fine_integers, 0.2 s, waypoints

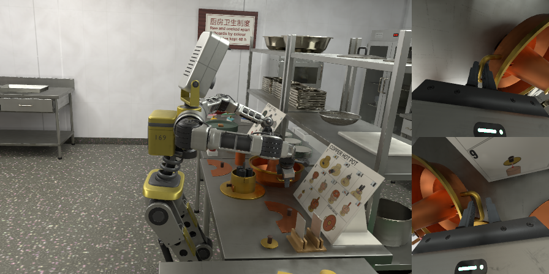R 504 71 66, 16 44 -89, 9 -90 -43, 26. L 466 398 67, 1 -42 -91, 11 -90 42, 10. Base. Camera 110 -1441 690, 0 96 -27, 100 1 5
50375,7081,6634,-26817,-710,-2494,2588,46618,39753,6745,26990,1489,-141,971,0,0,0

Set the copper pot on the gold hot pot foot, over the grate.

50381,7081,6729,-26820,-702,-2498,48,46634,39783,6729,26984,1540,-166,13,-15,-1,1
